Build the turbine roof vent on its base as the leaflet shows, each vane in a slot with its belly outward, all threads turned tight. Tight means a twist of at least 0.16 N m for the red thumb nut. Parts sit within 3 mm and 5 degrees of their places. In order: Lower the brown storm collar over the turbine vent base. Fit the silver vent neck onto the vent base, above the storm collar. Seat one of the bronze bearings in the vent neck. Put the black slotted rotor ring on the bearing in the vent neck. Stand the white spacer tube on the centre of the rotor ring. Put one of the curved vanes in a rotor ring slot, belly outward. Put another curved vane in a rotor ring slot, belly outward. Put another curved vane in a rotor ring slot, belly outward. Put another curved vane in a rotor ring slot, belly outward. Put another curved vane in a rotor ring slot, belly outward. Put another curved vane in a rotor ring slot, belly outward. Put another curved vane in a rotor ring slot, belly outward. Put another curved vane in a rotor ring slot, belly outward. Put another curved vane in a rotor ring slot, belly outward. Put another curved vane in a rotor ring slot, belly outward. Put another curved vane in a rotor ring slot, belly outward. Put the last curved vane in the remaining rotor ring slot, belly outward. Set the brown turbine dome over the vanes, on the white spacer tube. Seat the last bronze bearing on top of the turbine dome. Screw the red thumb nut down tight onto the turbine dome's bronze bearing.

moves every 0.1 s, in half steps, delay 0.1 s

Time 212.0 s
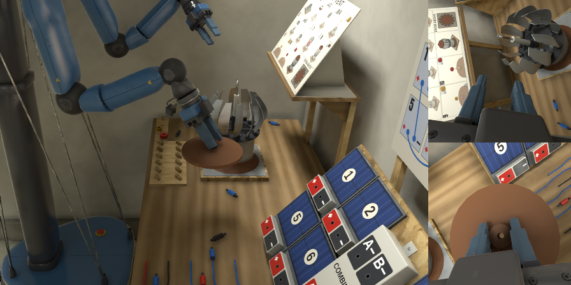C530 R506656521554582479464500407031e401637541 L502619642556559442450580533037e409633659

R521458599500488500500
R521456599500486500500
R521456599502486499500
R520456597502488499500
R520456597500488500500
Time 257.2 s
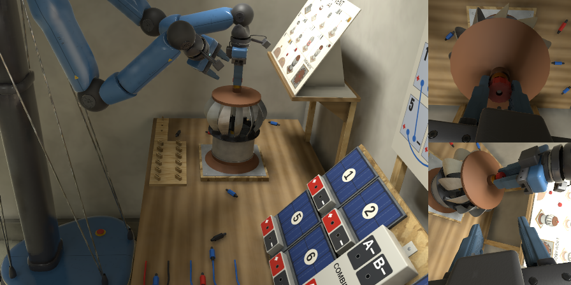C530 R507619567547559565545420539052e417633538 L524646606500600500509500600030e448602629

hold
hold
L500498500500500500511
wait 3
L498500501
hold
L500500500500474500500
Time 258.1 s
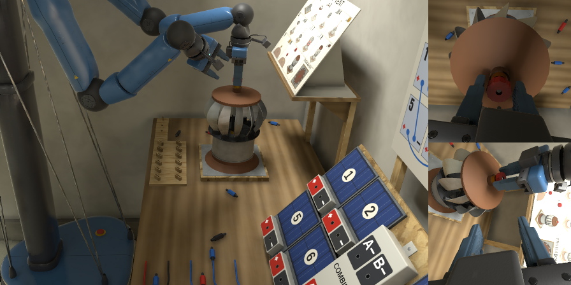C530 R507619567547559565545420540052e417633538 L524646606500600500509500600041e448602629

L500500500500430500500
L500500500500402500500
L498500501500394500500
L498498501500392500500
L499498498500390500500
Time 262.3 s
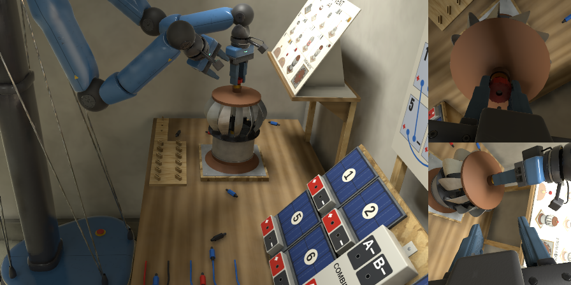C530 R507619567548559565545420540052e417633538 L523646606499600500583501555029e448602629

L501498502499608498500
L501498502500610500500
L501498502500610500500
L501498502499608498500
L501498502499608498500
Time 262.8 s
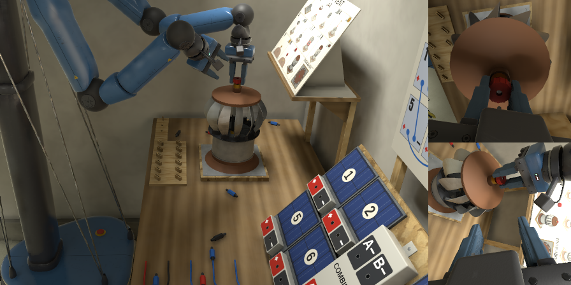C530 R507619567548559565545420539052e417633538 L523646606500600500590500456029e448602629

L501498502500610500500
L501498502499610498500
L501498502499608498500
L501498502499608498500
L501498502499610498500
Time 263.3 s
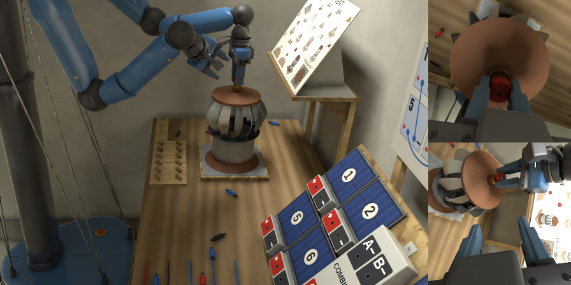C530 R507619567548559565545420539052e417633538 L523647606499600500497500400029e448602629

L501498502499610498500
L501498502499608498500
L501498502499610498500
L500498500499610498500
L500498500497608500500
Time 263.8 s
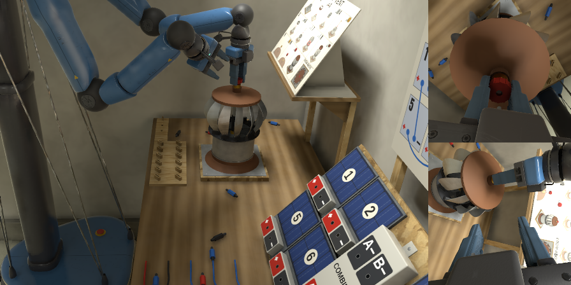C530 R507619567548559565545420539052e417633538 L523647606500600501417500444029e448602629

L500498500498608501500
L500498500498610501500
L500498500498610501500
L500498500498610501500
L500498500498608501500
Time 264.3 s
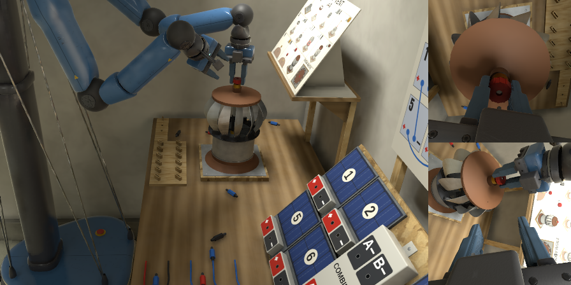C530 R507619567547559565545420539052e417633538 L523647606500600500410500543029e448602629

L500498500500608500500
L500498500500610500500
L500498500500610500500
L500498500500608500500
L500498500500584500500
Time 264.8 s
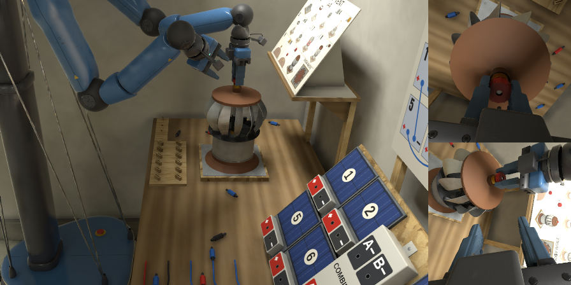C530 R507619567548559565545420539052e417633538 L524647606500600500491500600029e448602629

L500498500500540500500
hold
hold
L498498501500500500513
hold
hold
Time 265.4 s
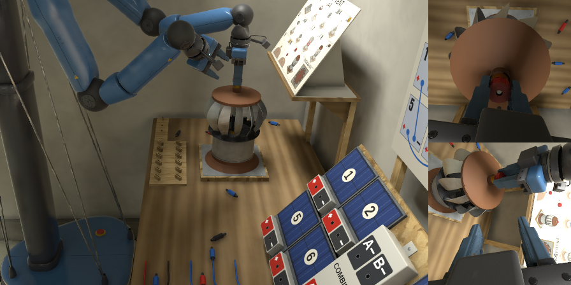C530 R507619567547559565545420539052e417633538 L524647606500600500509500600030e448602629

hold
L500500500500494500500
L500500500500462500500
L500500500500426500500
L500500500500410500500
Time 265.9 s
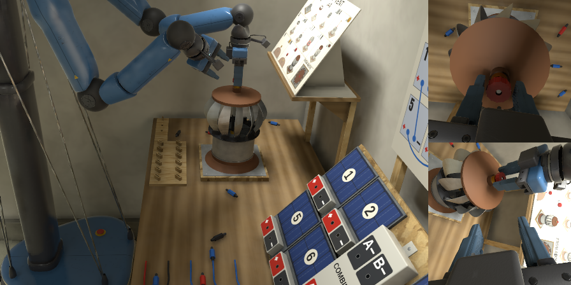C530 R507619567548559565545420540052e417633538 L524647606500600500489500599042e448602629

L500500500500408500500
L497500500500408500500
L497498500498408501500
L500498500498408501500
L500500500501408502500
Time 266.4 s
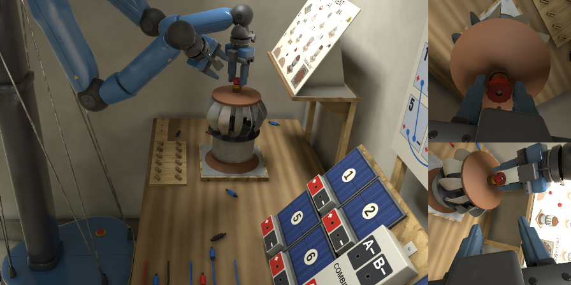C530 R507619567548559565545420539052e417633538 L523647606500600499416501554042e448602629

L500500500501408502500
L500500500500408500500
L500498500500408500500
L498498501500414500500
L498498501500446500500
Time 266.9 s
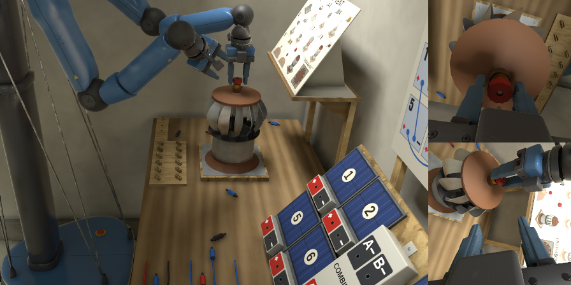C530 R507619567547559565545420539052e417633538 L524647606500600500405500470042e448602629

hold
L500500500500498500500
hold
L500500500500500500460
L499500498500500500460
L499498498500500500460
hold
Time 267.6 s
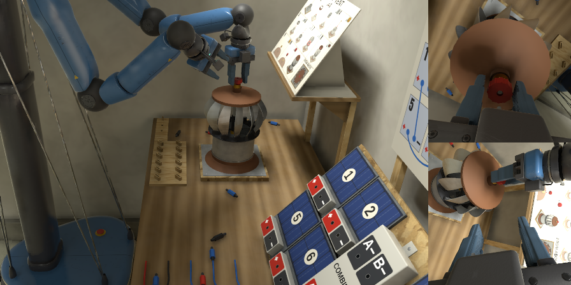C530 R507619567547559565545420540052e417633538 L524647606500600500411500455042e448602629

hold
L501500502500500500469
L501500502500508500500
L501500502500544500500
L501500502500582500500
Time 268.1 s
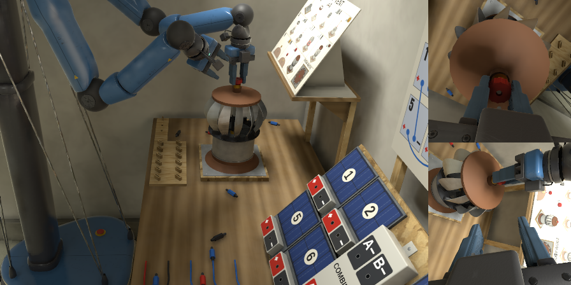C530 R507619567548559565545420539052e417633538 L523647606500600500408500462030e448602629

L501500502500600500500
L501500502500604500500
L501500502500604500500
L501500502500604500500
L501500502500604500500
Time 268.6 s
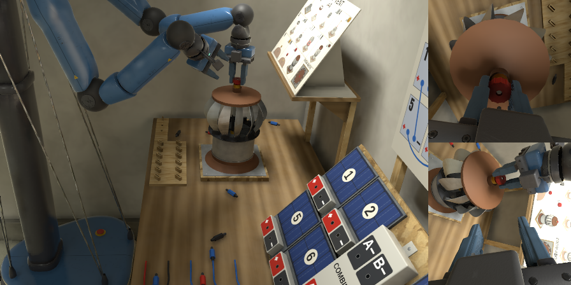C530 R507619567548559565545420539052e417633538 L523647606500600500415500553030e448602629

L501500502500602500500
L501500502500602500500
L501500502500598500500
L501500502500562500500
hold
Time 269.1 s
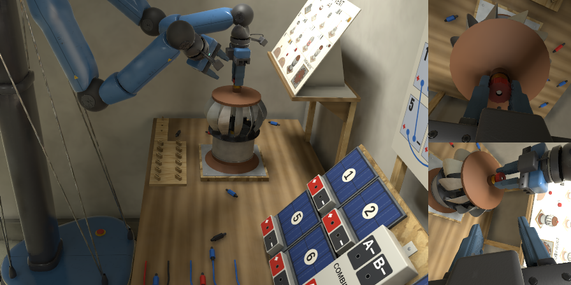C530 R507619567548559565545420539052e417633538 L524647606500600500490500599031e448602629

hold
L498500501500504500500
hold
L498500501500504500515
hold
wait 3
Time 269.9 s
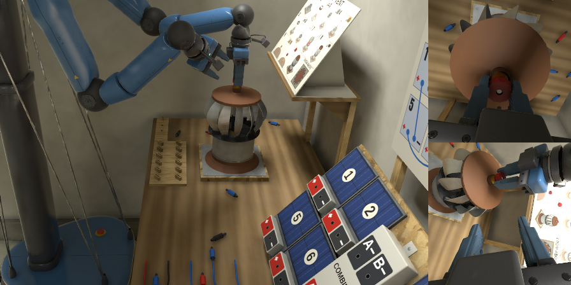C530 R507619567547559565545420539052e417633538 L524647606500600500494500600034e448602629

hold
L500496500
L497478500499500498500
L494460502498500494500
L482462509495500484500
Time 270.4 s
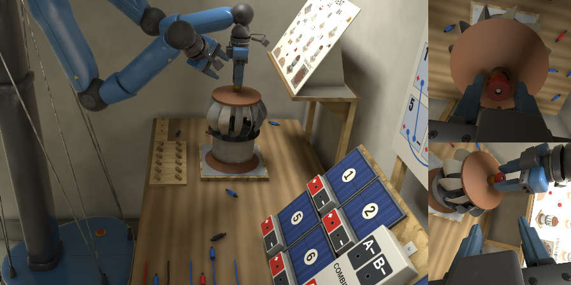C530 R507619567547559565545420539052e417633538 L523644606501600499495501600045e448603629

L466472515494500475500
L454478519492500469500
L443480524488500464500
L435480530489500461500
L426482535490500463500
